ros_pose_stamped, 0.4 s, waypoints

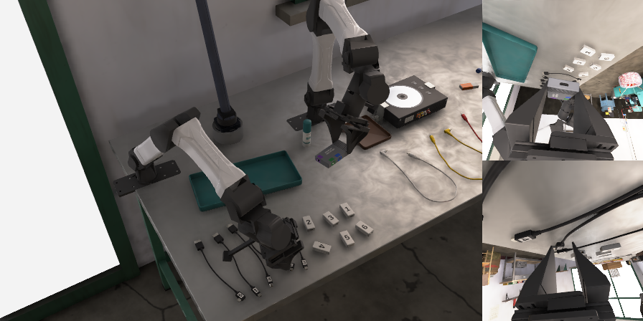R 533 -88 17, 15 59 -79, -96 27 2, 34. L 370 183 161, 18 -54 -82, 97 22 7, 49. Camera 1173 -442 1056, -67 28 -68, 43 90 -6
right_pose: {position: {x: 0.5334, y: -0.0879, z: 0.0171}, orientation: {x: -0.568, y: 0.757, z: 0.201, w: 0.253}}
right_gripper: {position: 0.0338}
left_pose: {position: {x: 0.3698, y: 0.1831, z: 0.1609}, orientation: {x: 0.603, y: 0.740, z: -0.160, w: 0.251}}
left_gripper: {position: 0.0492}

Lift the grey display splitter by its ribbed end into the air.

right_pose: {position: {x: 0.5324, y: -0.0855, z: 0.0297}, orientation: {x: -0.467, y: 0.825, z: 0.163, w: 0.273}}
left_pose: {position: {x: 0.3701, y: 0.1830, z: 0.1610}, orientation: {x: 0.601, y: 0.741, z: -0.159, w: 0.254}}
left_gripper: {position: 0.0395}
